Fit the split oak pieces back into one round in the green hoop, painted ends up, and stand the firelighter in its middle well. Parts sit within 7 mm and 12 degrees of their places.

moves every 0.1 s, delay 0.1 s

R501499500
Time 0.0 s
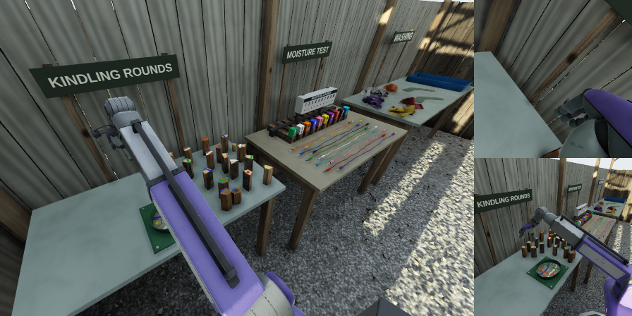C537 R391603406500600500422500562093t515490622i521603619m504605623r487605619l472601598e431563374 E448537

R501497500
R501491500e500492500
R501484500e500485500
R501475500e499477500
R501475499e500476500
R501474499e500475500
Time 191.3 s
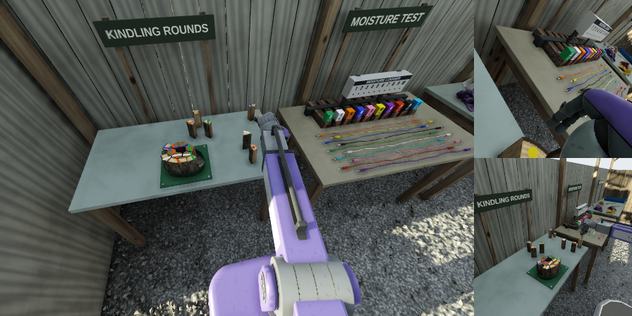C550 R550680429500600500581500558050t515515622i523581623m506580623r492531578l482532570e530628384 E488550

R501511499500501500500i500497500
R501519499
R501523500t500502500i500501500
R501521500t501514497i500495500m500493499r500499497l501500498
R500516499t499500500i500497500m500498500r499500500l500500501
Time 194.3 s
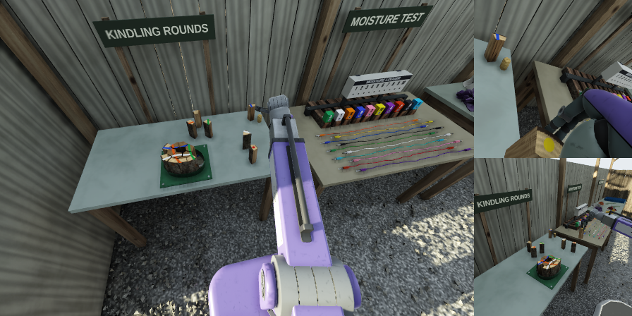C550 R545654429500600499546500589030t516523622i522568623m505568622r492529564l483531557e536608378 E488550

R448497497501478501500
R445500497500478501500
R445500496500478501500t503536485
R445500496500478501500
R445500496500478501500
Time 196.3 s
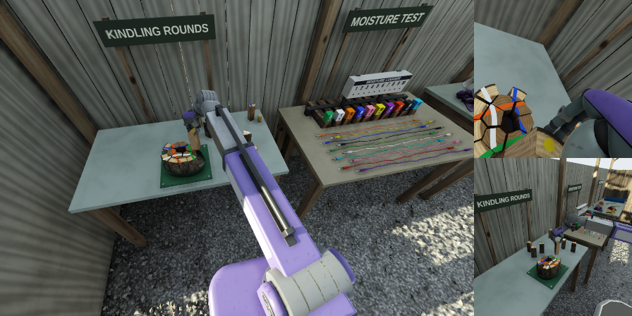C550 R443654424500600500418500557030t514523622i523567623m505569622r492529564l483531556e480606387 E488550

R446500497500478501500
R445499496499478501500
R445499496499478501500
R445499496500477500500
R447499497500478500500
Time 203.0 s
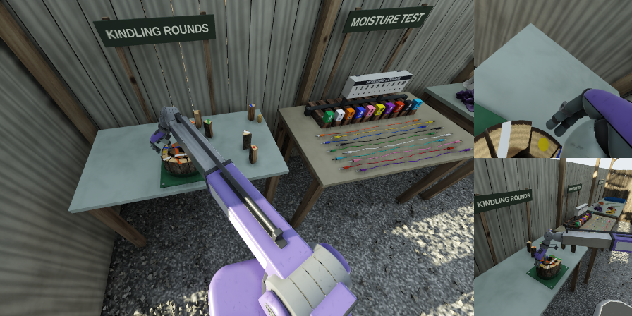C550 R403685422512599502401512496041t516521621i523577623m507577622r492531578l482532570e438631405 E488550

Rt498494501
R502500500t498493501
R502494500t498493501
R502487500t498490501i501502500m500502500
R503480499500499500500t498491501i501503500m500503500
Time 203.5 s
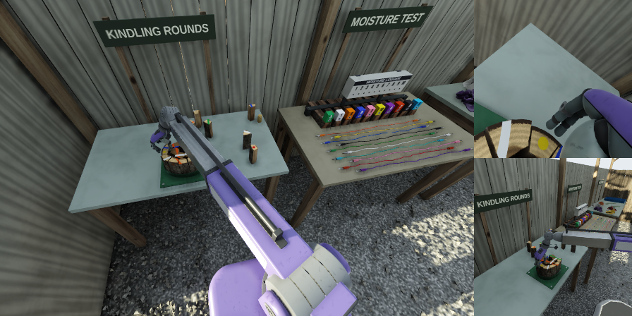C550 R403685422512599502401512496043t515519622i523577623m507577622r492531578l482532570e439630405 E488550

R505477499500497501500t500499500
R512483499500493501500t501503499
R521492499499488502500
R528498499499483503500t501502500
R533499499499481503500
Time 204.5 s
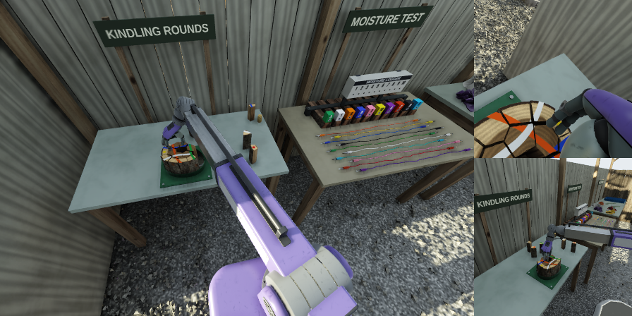C550 R421678422505600503410506458050t515515622i524580623m507579623r492531578l482532570e455625413 E488550

R534499500497479502500
R533499500497480502500
R530499500498482501500
R523499500498487501500
R515499499499491500500
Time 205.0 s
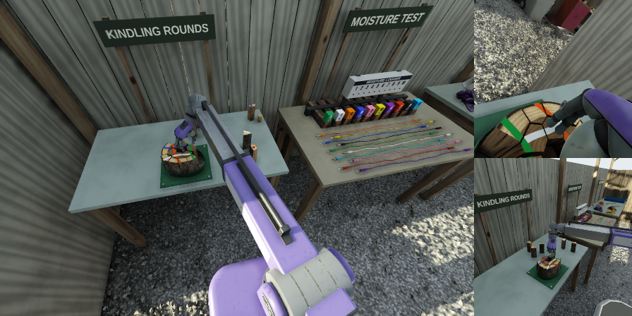C550 R436678422500600501428501431050t515515622i524580623m507579623r492531578l482532570e464627420 E488550

R508499499
hold
hold
hold
hold
B506500500
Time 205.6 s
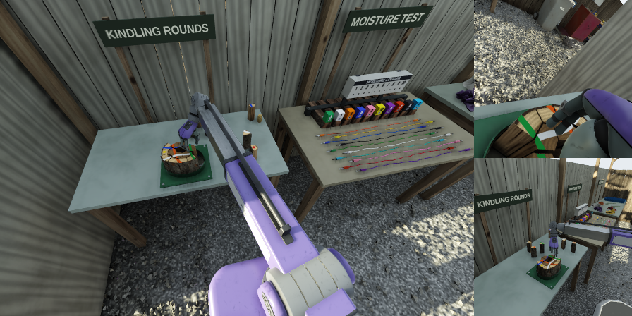C550 R440678422500600500433500425050t515515622i524580623m507579623r492531578l482532570e466627422 E488550

B515500500
B526500500
B536500500
B546500500
B552500500
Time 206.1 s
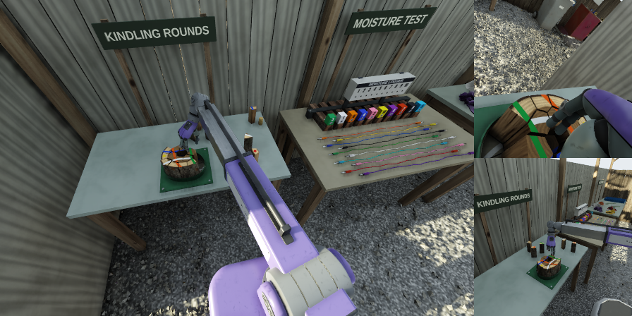C550 R442676421500600500433500426050t515515622i524580623m507579623r492531578l482532570e468625421 E488550

B557501500
B559501500
B559500500
B556500500
B552500500
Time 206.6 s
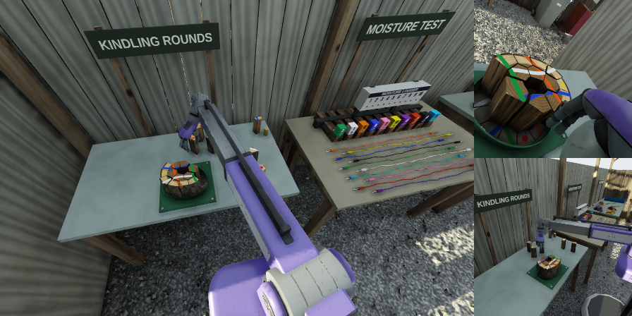C551 R440681420500600500433500426050t515515622i524580623m507579623r492531578l482532570e466629420 E488550

B546500500
B536500500
B527500500
B516500500
hold
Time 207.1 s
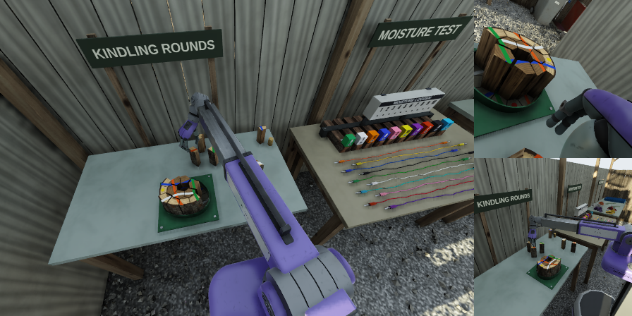C550 R439672422500600500434500425050t515515622i524580623m507579623r492531578l482532570e465621422 E488550

hold
hold
hold
hold
hold
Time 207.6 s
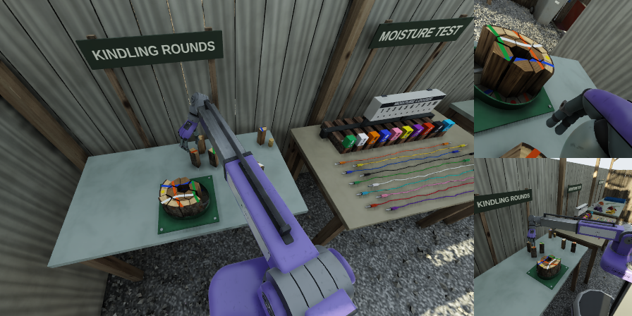C550 R439672422500600500434500425050t515515622i524580623m507579623r492531578l482532570e465621422 E488550

hold
R501503502500501500500
R500508504500502500500t500501500i500497500m500499500
R500516504t500500499i500499500m499500500
R501521501t500509498i499495500m500495499r500499498l500500499
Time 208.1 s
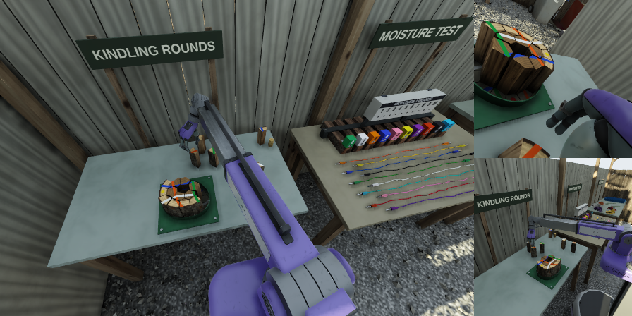C549 R448677424500600500432500427048t515515622i524578623m507579623r492531578l482532570e475625424 E488550

R501522500t499500500i500499500m500499500r500500499l500500501
R501520499t500502501i500497501m500497501l500500501
R501513499t500503501i500495500m500495501
R502507499t500508500i500492500m500491500
R502503499t500510500i500492500m500489500
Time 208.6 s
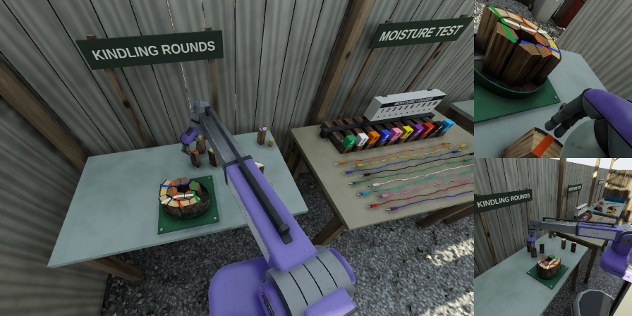C549 R448686424500600500432500427038t515521622i524573623m506574623r492531578l482532571e474633424 E488550

Rt500511500m500495500
Rt500502499m500498499
Rt502517494i499491498m499491496r500499497l501500498
Rt503530487i498483495m499484493r500499496l502499496
Rt505537483i497481494m499481492r500499496
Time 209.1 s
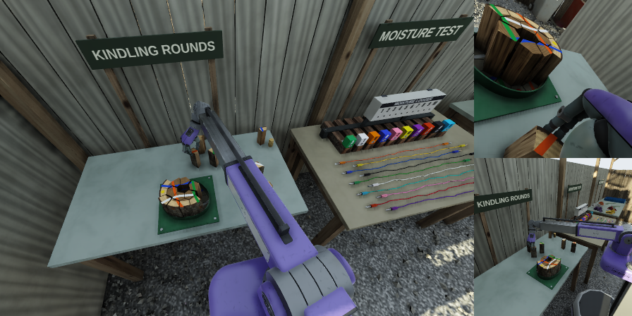C549 R449687425500600500432500427029t515524622i524568623m506569623r492531577l482532569e475634424 E488550

Rr500499496l502499496
Ri497480494m499480492r500499496l502499496
Ri498479494r500499496l501499496
Rt504535484r500499496l501499496
Rr500499496
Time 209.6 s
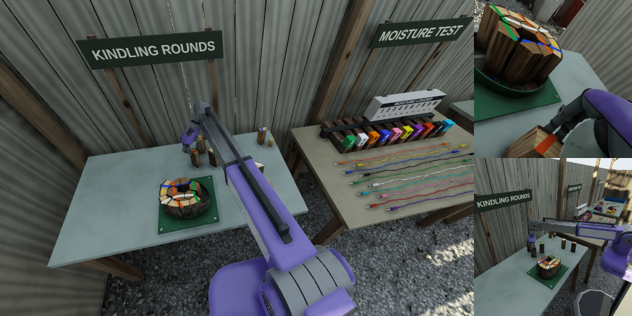C549 R449687424500600500432500427028t516525622i524568623m505568623r492529571l484530563e475634424 E488550

Rr500499496l501500498
Rt503536483r500499496l500501498
R501496499500501500500
R501492499500502500500r500500496l500501499
R501481499500506501500
R501468499500510501500l500501499
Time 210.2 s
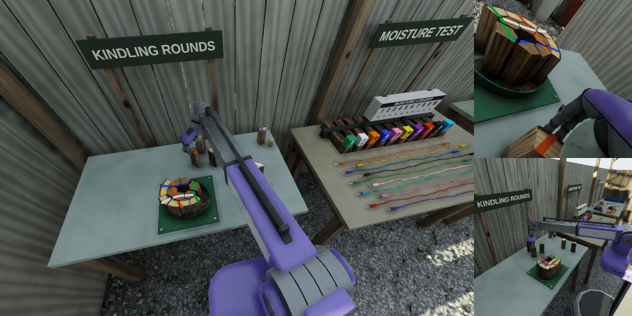C549 R449685424501600500430500428028t515525622i524568623m505568623r492528566l483530558e475633424 E488550

R502455498501514501500
R503447497502516501500r499501497
R504443494504518503500
R504442492506519504500
R502449488506520504500
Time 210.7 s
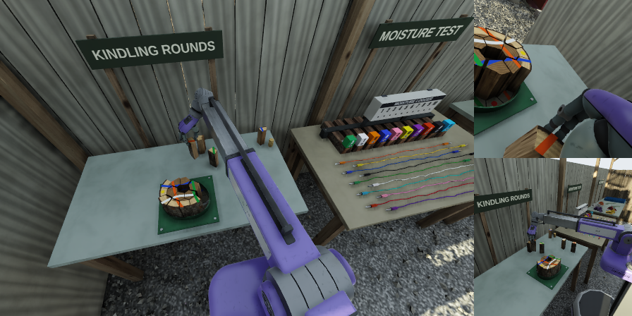C549 R449664423498600503415500447028t515525622i524568623m505568623r492529564l483531557e480616417 E488550

R499460485504520502500
R494474483502521501500
R490486483499521500500
R489495483496521499500
R489499485494520499500
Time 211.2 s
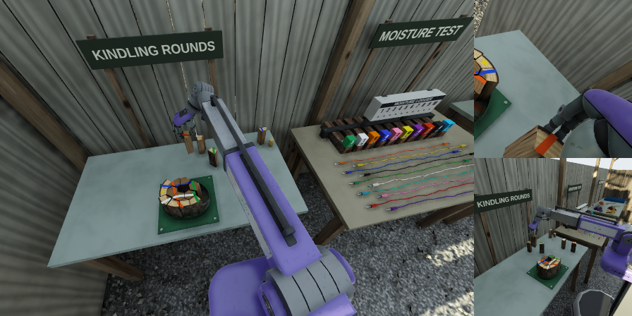C550 R437648416498600508403500476028t515525622i524568623m505568623r492529564l483531556e475600400 E488550

R489499485494520500500
R490499484495520501500
R491499481497520501500
R491499478499521500500
R491498477500521500500
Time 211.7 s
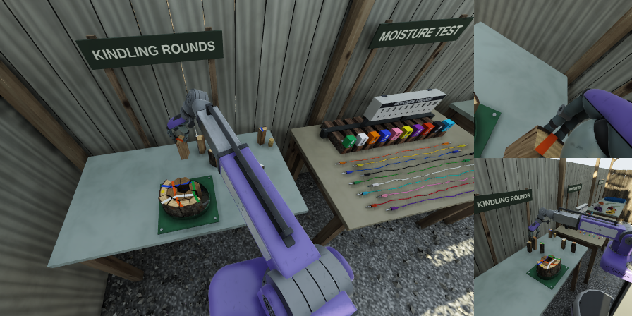C549 R441650409500600500401500511028t515525622i524568623m505568623r492529564l483531556e481603389 E488550

R491498476500521500500
R492499477500521500500
R491499477501521500500
R491499477501521500500
R491499477500521501500
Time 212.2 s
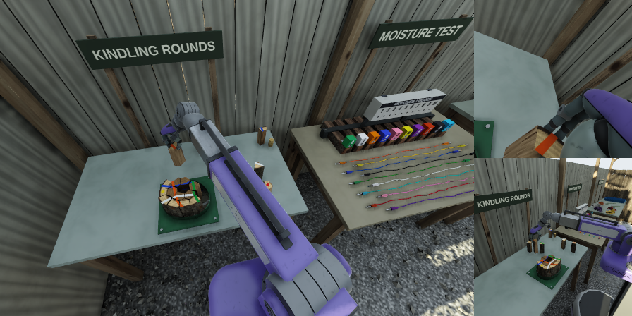C550 R427648398500600500409500542028t515525622i524568623m505568623r492529564l483531556e469601370 E488550

R491499477500521501500
R491499477500521500500t503536484r500500499
R491499477500521500500
R491499479500520500500
R493499482500517500500
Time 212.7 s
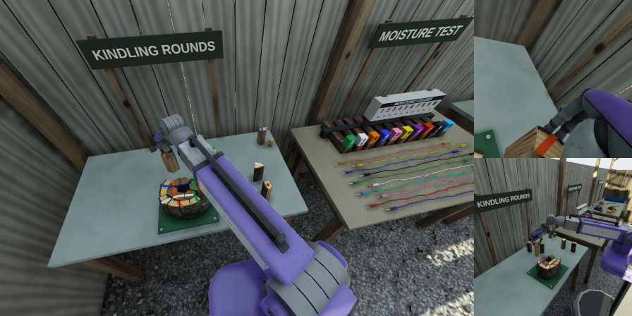C550 R423648387500600500429500570028t514525622i524567623m505569623r492529564l483531556e463601353 E488550

R495499487500512500500
R498499492500507500500
hold
hold
hold
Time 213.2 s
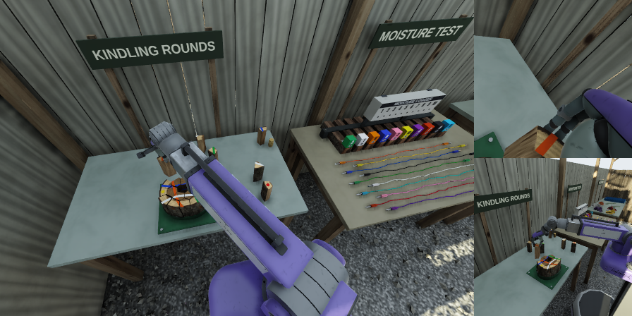C550 R421648383500600500440500580028t514525622i524567623m505569623r492529564l483531556e458601345 E488550

R502502499500499499500
R504506498500498499500
R504513498
R503519498
R502523499
R501525499
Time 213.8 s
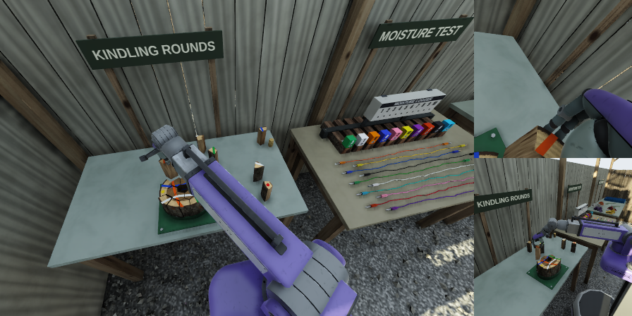C550 R421653382501600500439501579028t514525622i524567623m505569623r492529564l483531556e459605345 E488550

R501525500
R501526500
R501525500
R502525499
R502520499
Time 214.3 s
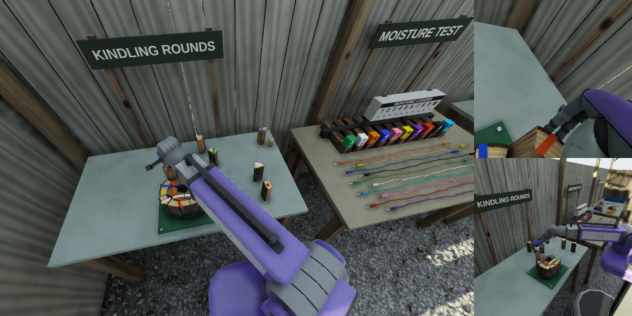C550 R422666382501600500439501579028t514525622i524567623m505569623r492529564l483531556e459615345 E488550

R501514499
R501507497
R502502496
R502498494
R502498494
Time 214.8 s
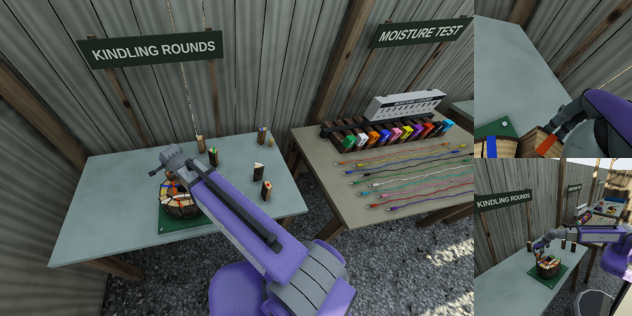C550 R422672381501600500439501579028t514525622i524567623m505569623r492529564l483531556e459621344 E488550

R502498495
R502499497
R501498499500500499500
R499498500499500498500i497478494m501480492
R497498502497500496500
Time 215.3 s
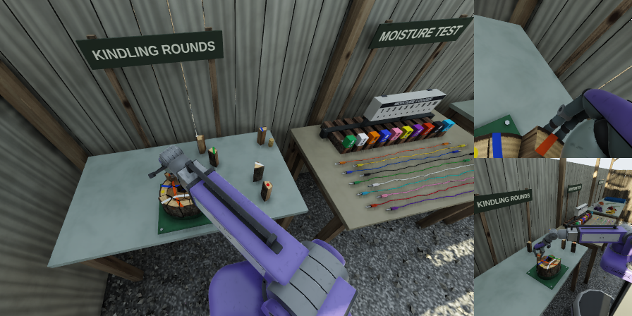C550 R422672380501600500439501579028t514525622i524567623m505569623r492529564l483531556e460620342 E488550

R496498503496500495500
R496498504496500495500
R497499503497500496500
R499501502t507536483m497481492
R500504500
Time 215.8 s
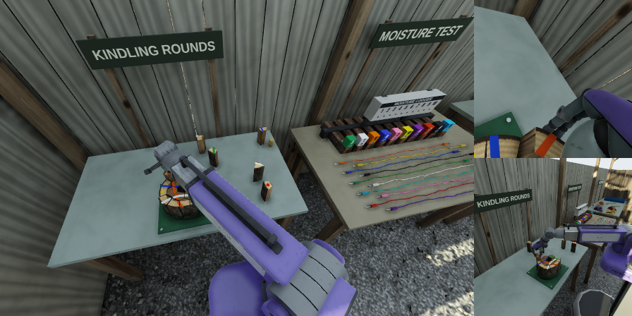C550 R420672381508600495439509579028t512525622i525566623m508569623r492529564l483531556e455619346 E488550

R501507499
R501509499
R501510500
R501511500499500499500
R501511500
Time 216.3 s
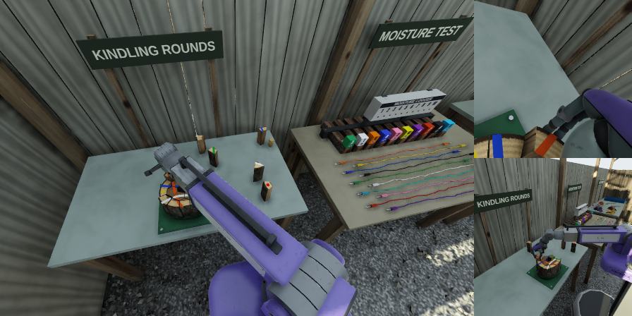C550 R420676381509599495439510579028t514525622i524567623m507569623r492529564l483531556e454621347 E488550

R501511500
R501510499
R501510499
R501507499
R501505500t507536483i496479493
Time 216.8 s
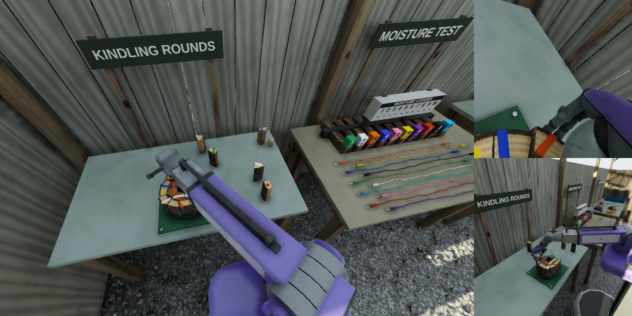C550 R420681381510599494439511579028t514525622i524567623m507569623r492529564l483531556e453626347 E488550

hold
hold
hold
Rt503520494i499489498m500490497
Rt499500500i501500500m501500500r500500501l499500500
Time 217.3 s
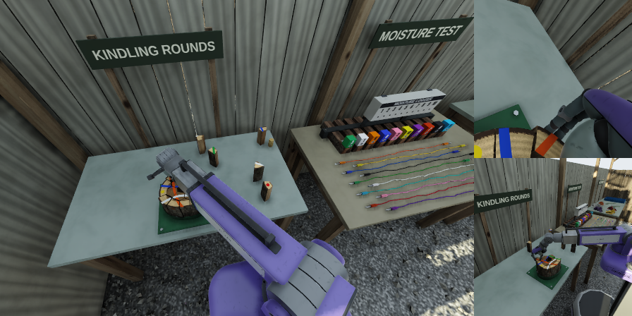C550 R420683381510599494439511579028t514525622i523567623m506569623r492529564l483531556e453627347 E488550

Rt500499500i500501500m500501500r500500499l499500500
Rr500500499l501500500
Rt500499500i499500500m499500500r500500499l501500500
Ri499500500m500500499
Rt501494500i500504500m500504500r500500501l500500501
Rt501491500i500507500m500508500r500500503l500500505
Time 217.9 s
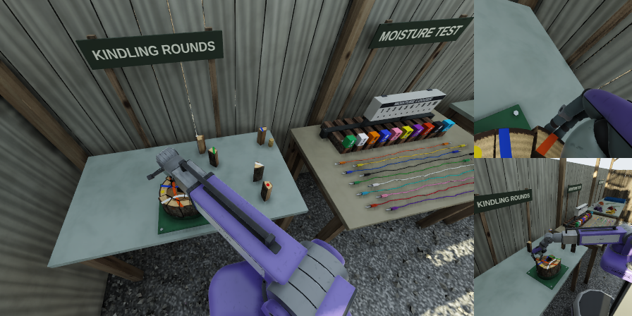C550 R420683381510599494439511579032t513524622i523570623m506571623r492529563l482531556e453627347 E488550

Rt502491500i501506500m500507500r499501510l500500509
Ri501503500m500502500l500501510
Ri501500500m500498500r499501505l500501505
Rr500501503l500501502
Rt501495501r500501503l500501502
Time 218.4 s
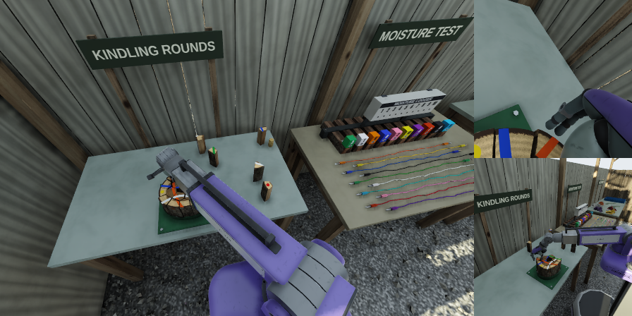C550 R420683381510599494439511579043t515519621i524577623m506577623r491530574l482532566e453627347 E488550

Rr500501503
Rr500501503l500500504
R501499500
hold
R500497501
R501495500t501497501
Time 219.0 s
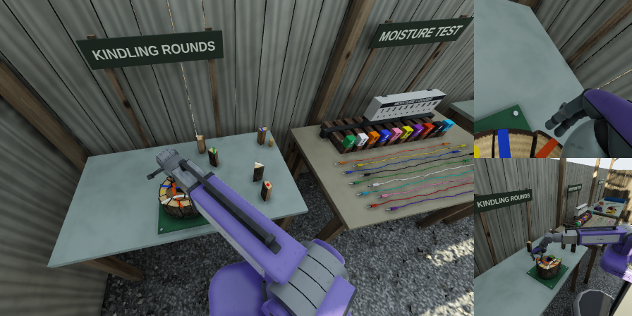C550 R420683381510599494439511579043t515518622i524576623m506576623r492531578l482532570e453627348 E488550

R502492499
R505492497t500499501
R509494494
R511497493t499500501
R510499493t499498500
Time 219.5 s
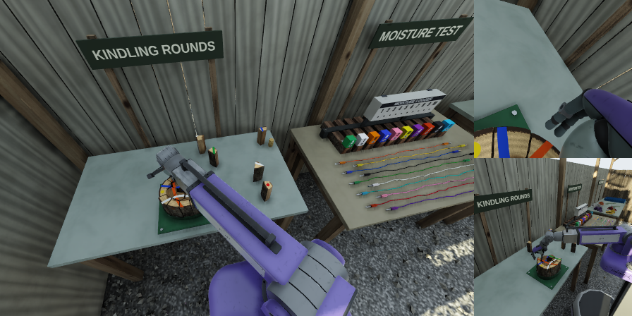C550 R421680380510599494439511579041t517520622i524576623m506576623r492532578l482532570e454625347 E488550

R508500494
Rt497491501
Rt496488502
Rt496486502
Rt496484502
